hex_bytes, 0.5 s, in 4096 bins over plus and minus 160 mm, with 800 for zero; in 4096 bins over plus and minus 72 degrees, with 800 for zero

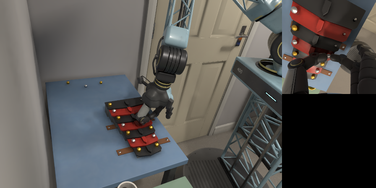R 90 513 621, -12 99 11, 71 0 71, 7, tips 0 -17 157, 30 95 176, 0 13 160, -30 95 176. Camera 555, 6 54 84, 99 -11 0

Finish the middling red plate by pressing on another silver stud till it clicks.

8077FC795800800800FFF800716892800800800800968916800800800
